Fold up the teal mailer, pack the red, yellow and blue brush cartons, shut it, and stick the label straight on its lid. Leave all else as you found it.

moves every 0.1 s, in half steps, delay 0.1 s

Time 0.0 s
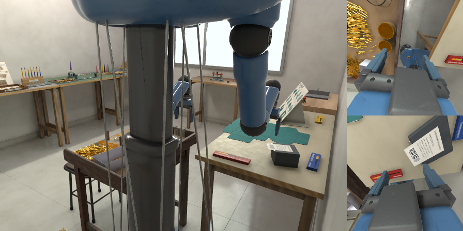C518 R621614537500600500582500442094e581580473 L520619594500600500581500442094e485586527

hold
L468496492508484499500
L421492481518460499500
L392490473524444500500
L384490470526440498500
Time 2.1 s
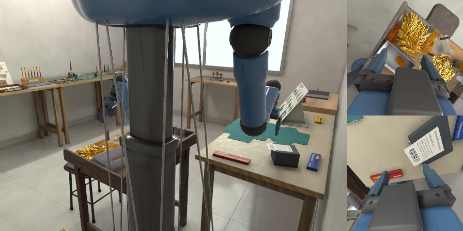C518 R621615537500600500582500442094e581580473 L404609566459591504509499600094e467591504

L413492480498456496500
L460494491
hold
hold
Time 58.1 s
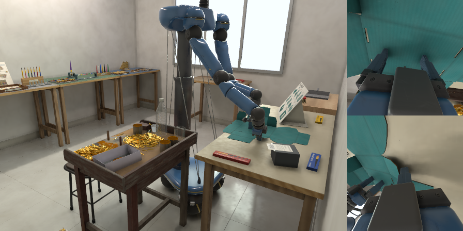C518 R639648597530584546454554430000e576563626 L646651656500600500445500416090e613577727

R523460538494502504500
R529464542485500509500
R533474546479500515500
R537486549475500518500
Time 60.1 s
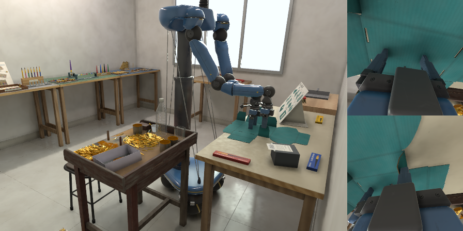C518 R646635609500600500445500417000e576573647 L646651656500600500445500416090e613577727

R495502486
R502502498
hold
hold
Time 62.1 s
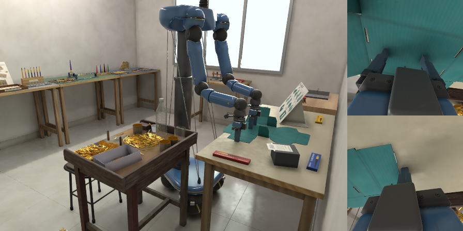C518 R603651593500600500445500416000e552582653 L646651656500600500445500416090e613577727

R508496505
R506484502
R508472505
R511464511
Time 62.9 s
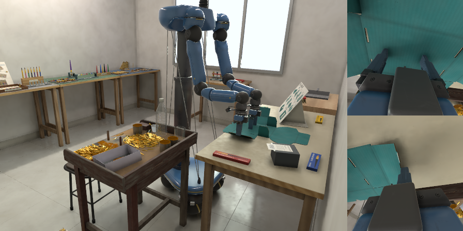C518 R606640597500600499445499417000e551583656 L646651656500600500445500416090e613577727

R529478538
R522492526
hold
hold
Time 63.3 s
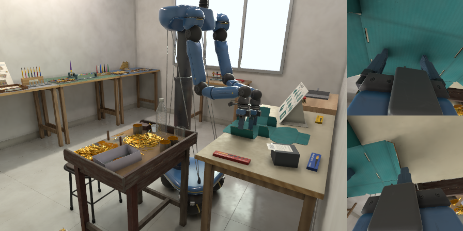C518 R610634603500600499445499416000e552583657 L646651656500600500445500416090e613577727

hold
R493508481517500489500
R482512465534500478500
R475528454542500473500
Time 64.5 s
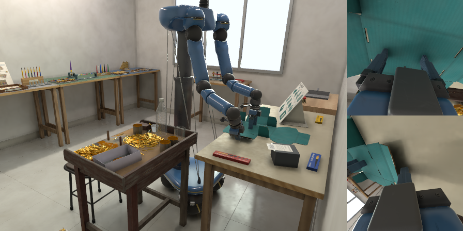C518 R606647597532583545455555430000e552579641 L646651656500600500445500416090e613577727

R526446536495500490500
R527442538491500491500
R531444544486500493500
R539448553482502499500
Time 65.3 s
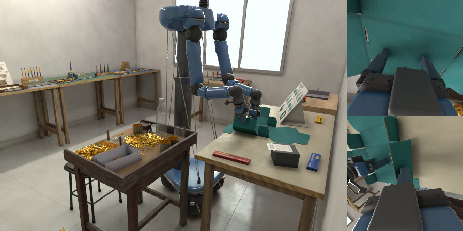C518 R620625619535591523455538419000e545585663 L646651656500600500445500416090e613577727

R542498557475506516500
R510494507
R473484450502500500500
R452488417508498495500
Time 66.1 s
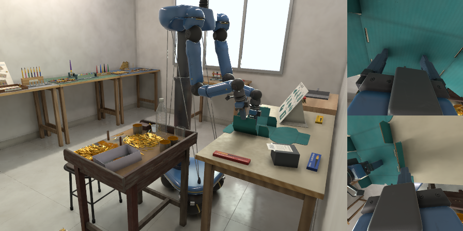C518 R613622608529595514451527417000e546584659 L646651656500600500445500416090e613577727

hold
hold
hold
hold
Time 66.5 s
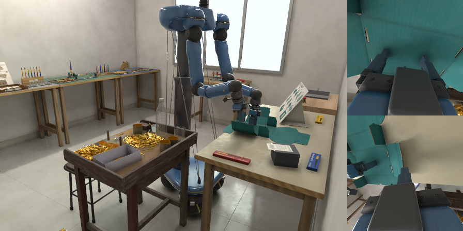C518 R610622604529595513451527417000e546584658 L646651656500600500445500416090e613577727

hold
R504504496
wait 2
R502502496
hold
R498504500
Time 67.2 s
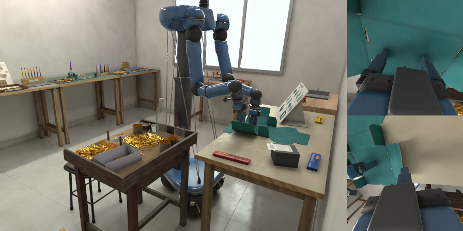C518 R610622604529595513451527417000e546584658 L646651656500600500445500416090e613577727

R477506514500500506500
R456508531495500512500
R445510538493500514500
R443512538495500514500
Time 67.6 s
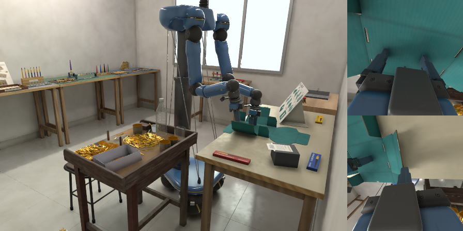C518 R602624610523597510449521417000e541585665 L646651656500600500445500416090e613577727

R447518539495502514500
R453526537495502514500
R466542532495500514500
R480558527495500514500
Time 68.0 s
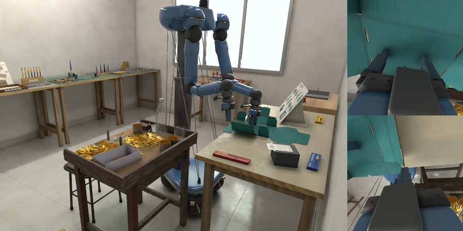C518 R591629619513599506447512416000e533585675 L646651656500600500445500416090e613577727

R495568520495500514500
R503570514495500514500
R507570511493502512500
R509568511493502512500
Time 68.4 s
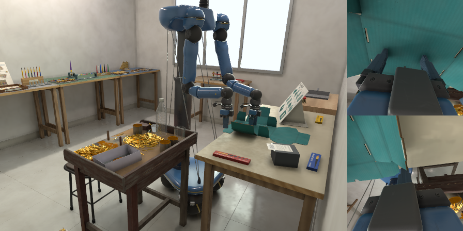C518 R591644623503600501445503416000e531585676 L646651656500600500445500416090e613577727

R507552509
R508530505
R510514507
R513506513
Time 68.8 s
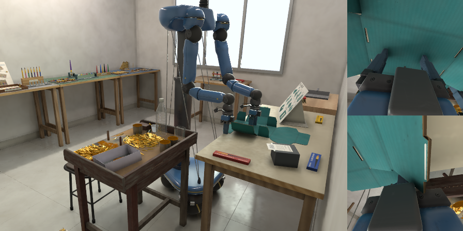C518 R592651624500600499445499417000e531585676 L646651656500600500445500416090e613577727

R511502511
R508498507
R506486502
R508472505
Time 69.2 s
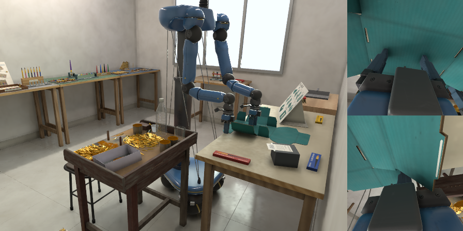C518 R593650626500600499445499417000e531585676 L646651656500600500445500416090e613577727

R511464511
R515460515
R518460523
R520466523506500496500
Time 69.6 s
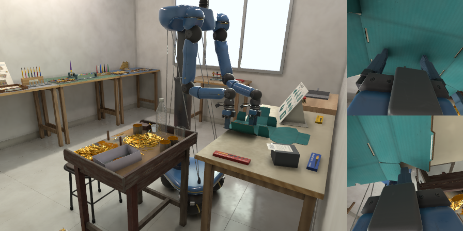C518 R594641628500600499445499417000e530585676 L646651656500600500445500416090e613577727

R506488502523500488500
R490508477538500478500
R488508475527500482500
hold
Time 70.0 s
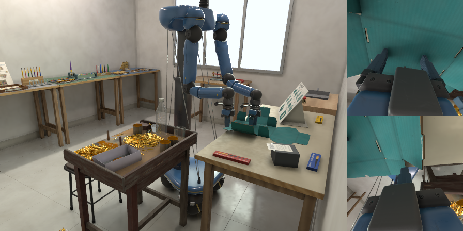C518 R593640627511598517446520418000e533585675 L646651656500600500445500416090e613577727

hold
hold
hold
hold
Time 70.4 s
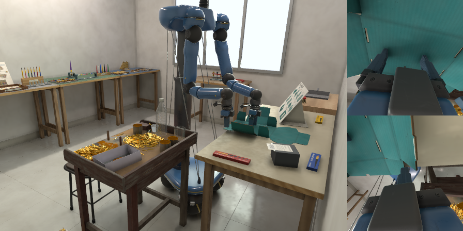C518 R593640627512598517446521418000e533585675 L646651656500600500445500416090e613577727

R495526488521500489500
R489548479540500477500
R497546486540500473500
R506534500534500476500
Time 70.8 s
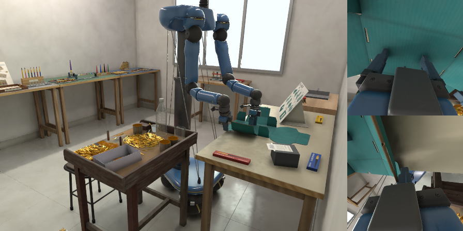C518 R592647624525589538451546426000e537585670 L646651656500600500445500416090e613577727

R515510517519500487500
R520484527
R524466534
R526460534496500504500
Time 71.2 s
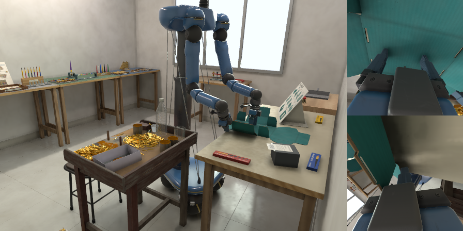C518 R595645630530584545454554430000e537585670 L646651656500600500445500416090e613577727

R528462536487500509500
R531470542481500513500
R535482548477500516500
R537494549473500518500
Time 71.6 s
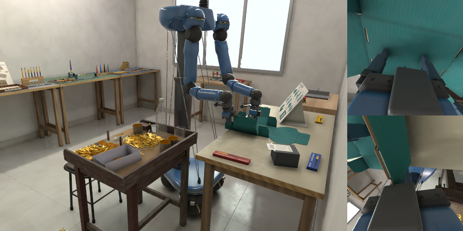C518 R601638639521592533450539423000e532585675 L646651656500600500445500416090e613577727

R535512546471500520500
R531526540471500518500
R522538530477500516500
R515544517481500513500
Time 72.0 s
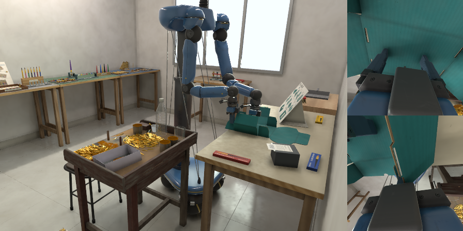C518 R608643648508599512446514417000e530585674 L646651656500600500445500416090e613577727

R510542507487500509500
R504536500492500505500
R502526498
R500512498500500502500
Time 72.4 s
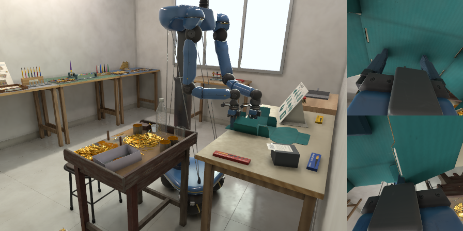C518 R609649650504600504445505417000e532585673 L646651656500600500445500416090e613577727

R500486498
R500462496
R495442486496500504500
R482438469491500507500
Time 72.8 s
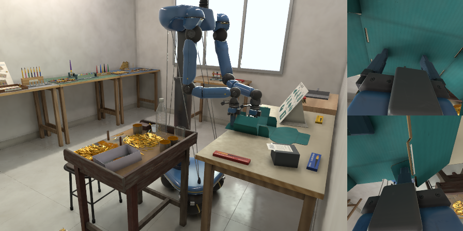C518 R608642649502600502445503417000e531585673 L646651656500600500445500416090e613577727

R464454437
R450474416
R464490441
R490500477
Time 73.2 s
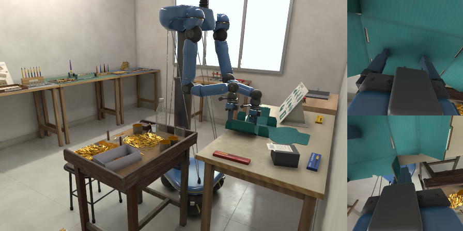C518 R599635636500600501445501417000e530585675 L646651656500600500445500416090e613577727

hold
hold
hold
hold
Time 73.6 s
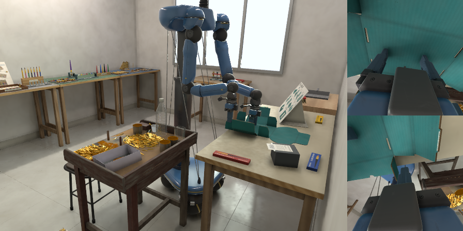C518 R599635635500600500445500417000e530585675 L646651656500600500445500416090e613577727

hold
R467516520498500498500
R437534544496500496500
R456546563496500494500
R491548568496498494500
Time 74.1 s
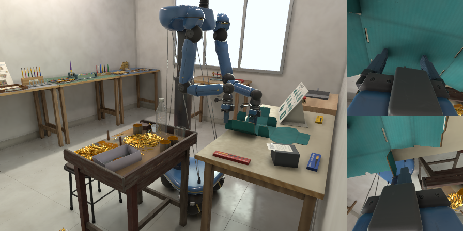C518 R591639642502600498445500417000e517583681 L646651656500600500445500416090e613577727

R511530539
R520506503
R519488489
R515480489
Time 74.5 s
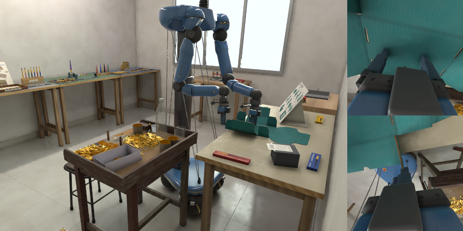C518 R592644649504600497446500416000e516583679 L646651656500600500445500416090e613577727

R519476487
R523472484
R531472480
R538472477
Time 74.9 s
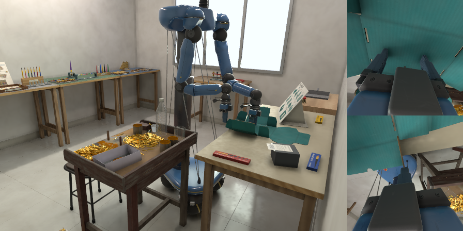C518 R595638647504600497446500416000e520584678 L646651656500600500445500416090e613577727

R544476475
R548480471
R554488468500500500500
R556498466502500502500
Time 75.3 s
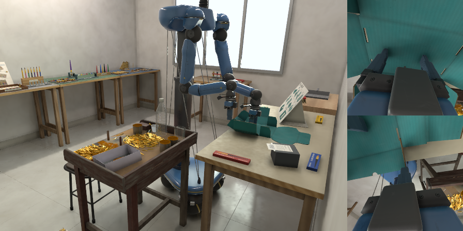C518 R603632642504600497445500416000e531585674 L646651656501600500445500416090e613577727

R556510466504500504500
R552520467506500506500
R540528475
R523528484
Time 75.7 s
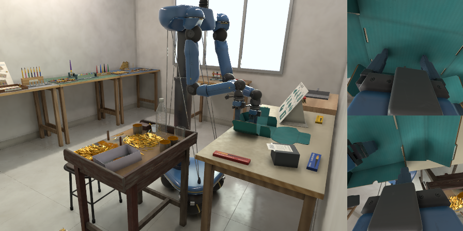C518 R615632636501600499445500416000e543585668 L646651656501600500445500416090e613577727

R496502498498500498500
R475480508495500492500
R480480507
hold
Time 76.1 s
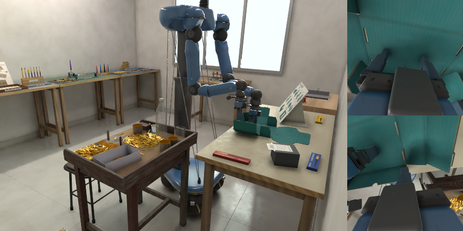C518 R613630636505600496445500416000e538586670 L646651656500600500445500416090e613577727

R502502498500500500500
hold
hold
R526474474
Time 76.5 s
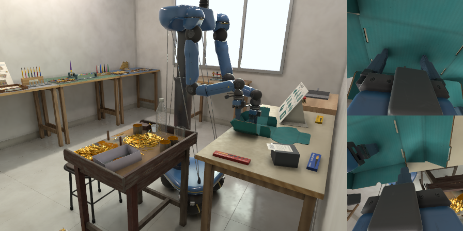C518 R613629636506600496445500416000e538585671 L646651656500600500445500416090e613577727

R549450451
R568460440502498502500
R580486441
R586500442
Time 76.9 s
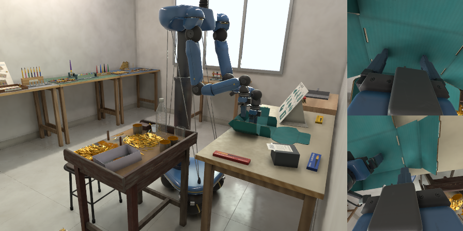C518 R624622626505600497446500416000e555583662 L646651656500600500445500416090e613577727

R588508444
R588510444500498502500
R588512444
R590514448
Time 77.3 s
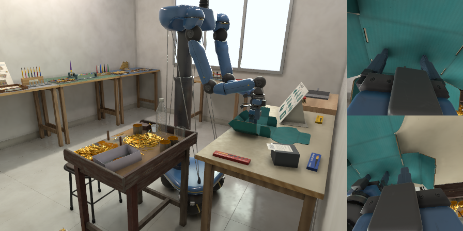C518 R643623614504600497447500415000e573575651 L646651656500600500445500416090e613577727

R589520454502498500500
R577536463
R560554472
R539564485
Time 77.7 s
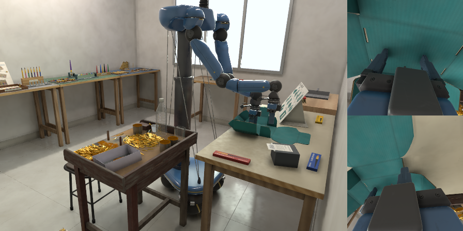C518 R660629604503600498448500415000e590562642 L646651656500600500445500416090e613577727

R520566495500498500500
R508570501
R500554504
R491526507
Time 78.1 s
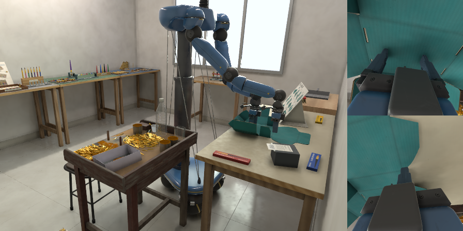C518 R663643604503600499448500414000e597554639 L646651656500600500445500416090e613577727

R487502509498500496500
R487484507493500489500
R487474507491500485500
R481470513489500481500
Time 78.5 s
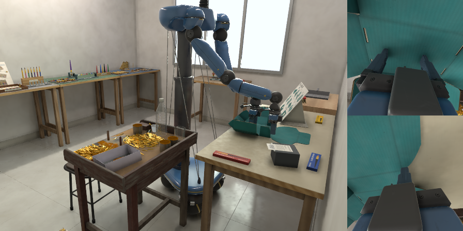C518 R661641605509599495448500414000e586566645 L646651656500600500445500416090e613577727

R471468518487500479500
R460470525491500485500
R456474529496500494500
R454486531
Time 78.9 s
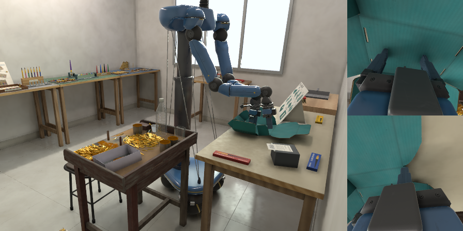C518 R655633609523596486448500414000e570577654 L646651656500600500445500417090e613577727

R454496531
R454506531
R456514529
R460522525
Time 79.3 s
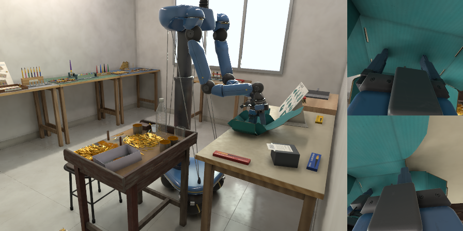C518 R646630616524596486448500414000e560581660 L646651656500600500445500417090e613577727

R465526520
R471530516
R479530511
R488528505
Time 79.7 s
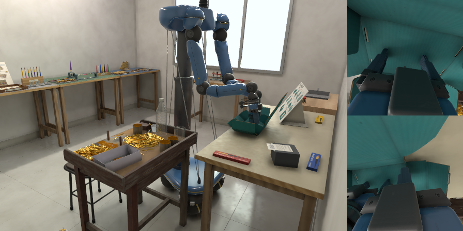C518 R639631620523596486448500414000e554583663 L646651656501600500445500417090e613577727

R494526502
R500524498
hold
hold
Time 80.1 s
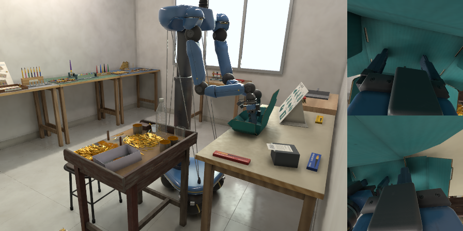C518 R637632621522597487448500414000e553583663 L646651656501600500445500417090e613577727

L501478510496500494460
L503436518493500487460
L502410526489500483460
R502522496 L495412542489500483500
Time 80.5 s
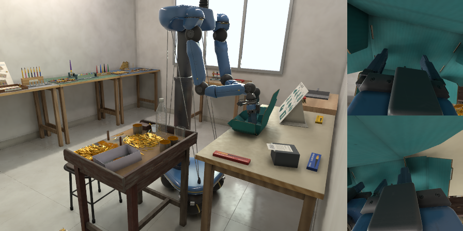C518 R637632621522597487448500414000e553584663 L646641659507600496445500417090e608581736

R502522496 L490420557489500483460
L489432567489498483460
L488454581491498485460
L488478589491500485460
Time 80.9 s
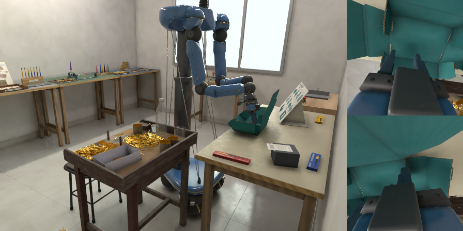C518 R637632621522597487448500414000e553584663 L643625673520597487445500416050e599585754

L482512585491500483460
L479538571491500483464
L494532536495500490500
L514514501
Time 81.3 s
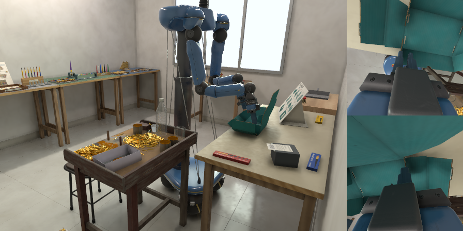C518 R637632621522597487448500414000e553584663 L639628690531593480445500416010e591584775

L532504478
L540500473
L542500473502500504500
L542504473505500508500
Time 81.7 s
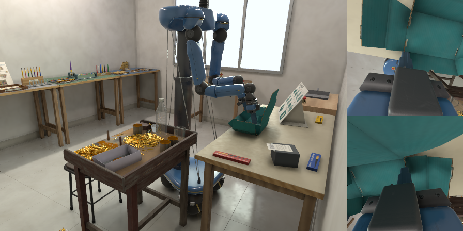C518 R637633621522597487448500414000e553584663 L645628686531593480445500416000e593585768

L540510471507500511500
L540516473509500513500
L536524476511500517500
L534530478513500519500
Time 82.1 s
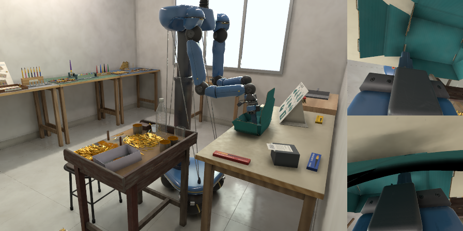C518 R637634621522597487448500414000e553584663 L654630680523596485445500416000e601585754

L529536482513500519500
L523538486511500517500
L510538495
L500534502504500504500
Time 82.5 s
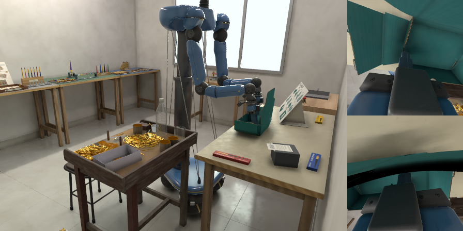C518 R637634621522597487448500414000e553584663 L660635675511599493445500416000e608583745

hold
hold
R487474479
R469442460502500500500
